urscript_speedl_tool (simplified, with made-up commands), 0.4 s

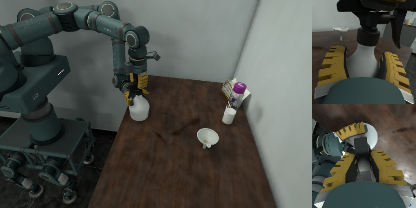R -57 453 688, 0 100 0, 63 0 -78, 20. L -57 541 687, 55 -5 -83, -83 0 -55, 58. Camera 642, 2 64 77, 100 -4 0

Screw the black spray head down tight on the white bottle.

right: speedl(in_tool([0.002, 0.000, -0.005, -0.01, 0.00, -0.04]), a=5)
right: rq_move(243)
left: speedl(in_tool([0.018, -0.003, 0.004, -0.01, 0.03, 0.02]), a=5)
left: rq_move(115)
